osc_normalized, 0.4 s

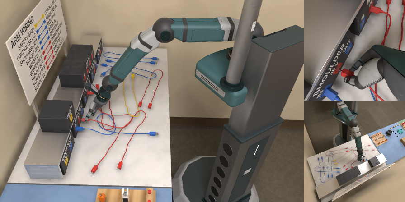R 378 631 836, -26 72 -64, 71 -31 -63, 4, tips 17 32 124, 17 58 126, 7 45 63. Base. Camera -613 862 1814, 64 -39 -66, -51 -86 1

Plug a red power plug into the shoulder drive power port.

[-0.006, -0.010, 0.000, -0.059, 0.080, -0.091, 1.00, 0.000, 0.000, 0.000, 0.000, 0.000, 0.000, 0.000, 0.000, 0.000, 0.000, 0.000, 0.000]
